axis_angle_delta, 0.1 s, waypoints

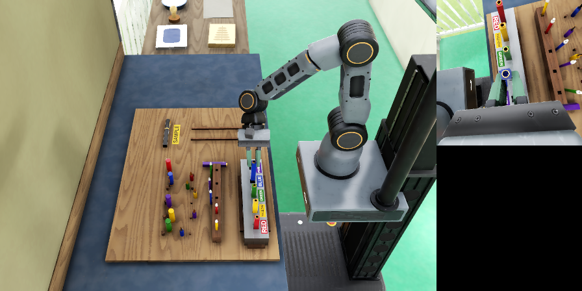R 363 107 125, 1 68 -73, 100 -1 0, 14. Base. Camera 466 934 1088, 0 -68 -73, -100 0 -1

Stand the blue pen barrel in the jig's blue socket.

position: 0.0 0.0 -1.2; rotation: 0.73 0.08 -0.68 0.1; gripper: 1.0
base: 0.0 0.0 0.0
